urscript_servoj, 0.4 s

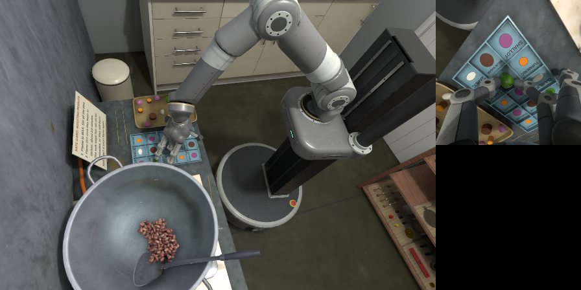R joints 2 47 2 109 -10 27 -58, 567 -5 28, 1 1 -100, 61 79 1, 24, tips 0 -27 176, 30 107 171, 0 20 178, -30 107 171. Torso joints 776. Base. Camera 615 505 950, -21 -47 -86, -98 11 18
servoj([0.0408, 0.8179, 0.0335, 1.9054, -0.1661, 0.4786, -1.0165])
rq_move(215)
set_thumb([0.000, -0.027, 0.176])
set_index([0.030, 0.107, 0.171])
set_middle([0.000, 0.020, 0.178])
set_ring([-0.030, 0.107, 0.171])
set_torso([0.776])
set_base([0.000, 0.000, 0.0000])

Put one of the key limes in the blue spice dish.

servoj([0.0413, 0.8133, 0.0319, 1.9071, -0.1640, 0.4817, -1.0126])
set_thumb([0.000, -0.028, 0.176])
set_index([0.030, 0.106, 0.171])
set_middle([0.000, 0.021, 0.178])
set_ring([-0.030, 0.106, 0.171])
set_base([0.000, 0.000, 0.0001])
